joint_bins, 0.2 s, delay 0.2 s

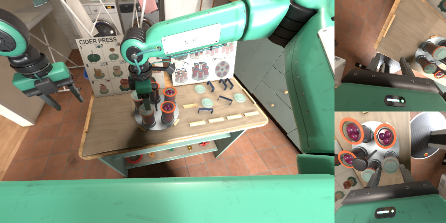R joints 111 9 -101 105 -72 78 -9, 455 74 176, 0 0 -100, -98 -18 0, 58. L joints 109 72 -89 130 107 -101 90, 408 322 229, 0 0 -100, 50 -86 0, 57. Torso joints 557. Camera 129 1 540, 60 -1 -80, -2 -100 0

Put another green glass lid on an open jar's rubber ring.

127 149 124 141 123 128 119 133 128 128 128 128 128 128 128 133 128
